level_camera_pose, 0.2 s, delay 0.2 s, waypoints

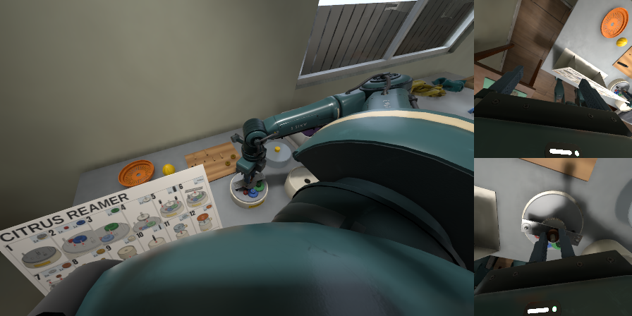R 47 481 338, -1 100 1, 60 0 80, 23. L -552 131 65, 0 100 0, 74 0 67, 110. Base. Head -42 48. Camera 1383, 0 74 67, 100 0 0
R512620335499600501560500580023 L362533266500600500574500567110 B500500500 E500500

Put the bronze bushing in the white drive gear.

R512622335499600500560501580000 B499500500 E503498
